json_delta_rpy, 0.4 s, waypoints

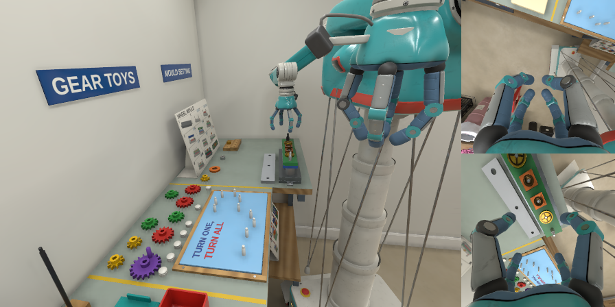R 240 -224 218, 0 0 -100, -6 100 0, 91, tips 0 -53 123, 52 0 123, 0 52 124, -52 0 124. L 314 414 384, 1 0 -100, 72 -70 0, 21, tips 0 18 123, 18 0 123, 0 -17 123, -17 0 123. Base. Camera 510 667 477, -3 -93 -37, -100 6 -7

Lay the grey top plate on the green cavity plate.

{"right": {"position": {"x": 18.1, "y": -19.0, "z": 3.1}, "rotation": {"roll": 0.5, "pitch": 0.1, "yaw": 32.2}, "grip": 0.76, "thumb": {"thumb_x": 0.0, "thumb_y": -1.6, "thumb_z": -0.1}, "index": {"index_x": 2.6, "index_y": 0.0, "index_z": -0.3}, "middle": {"middle_x": 0.0, "middle_y": 2.6, "middle_z": -0.3}, "ring": {"ring_x": -2.6, "ring_y": 0.0, "ring_z": -0.3}}, "left": {"position": {"x": -0.5, "y": -0.2, "z": 0.1}, "thumb": {"thumb_x": 0.0, "thumb_y": -0.1, "thumb_z": -0.9}, "index": {"index_x": -0.2, "index_y": 0.0, "index_z": -0.1}, "middle": {"middle_x": 0.0, "middle_y": 0.2, "middle_z": -0.4}, "ring": {"ring_x": -0.5, "ring_y": 0.0, "ring_z": -0.2}}}
